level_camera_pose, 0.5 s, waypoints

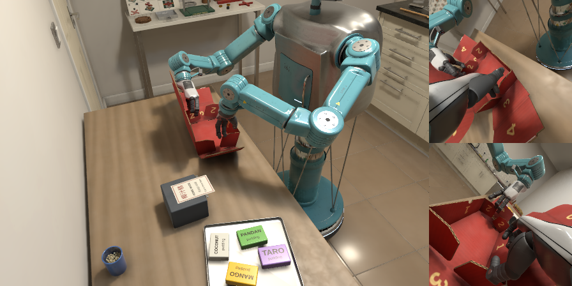R -124 698 1064, -1 97 -25, 33 -24 -91, 28, tips 17 17 107, 16 77 108, 6 43 74. L -2 692 879, -9 92 -38, 30 -34 -89, 0, tips 64 -95 80, 23 -80 104, 5 -84 111. Base. Camera 769, -4 62 78, 100 6 0
R469674516499597475533476409028t500500500i500500500m500500500 L500673470491592462530466411000t500500500i500500500m500500500 B500500500

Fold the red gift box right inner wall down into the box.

R469677516501596473533474409029t499498500m500500501 L494678468491592462530466411000i500498501
